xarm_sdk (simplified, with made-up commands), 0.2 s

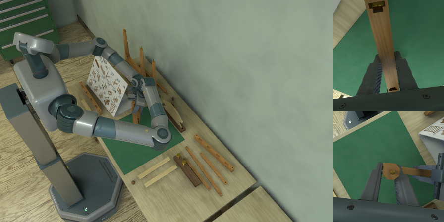R 455 -130 1054, -27 21 -94, 61 79 0, 24. L 529 -29 850, -18 -25 -95, 80 -60 0, 26. Base. Camera 5 -1095 2448, 35 49 -80, 83 -56 2
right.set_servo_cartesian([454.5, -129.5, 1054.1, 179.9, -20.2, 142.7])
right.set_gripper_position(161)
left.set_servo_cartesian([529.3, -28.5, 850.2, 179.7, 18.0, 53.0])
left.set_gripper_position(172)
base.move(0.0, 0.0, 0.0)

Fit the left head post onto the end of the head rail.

right.set_servo_cartesian([457.0, -129.0, 1054.2, 179.9, -20.2, 143.6])
right.set_gripper_position(0)
left.set_servo_cartesian([529.6, -29.7, 850.2, 179.6, 18.0, 53.0])
left.set_gripper_position(6)
base.move(-0.1, 0.2, 0.0)
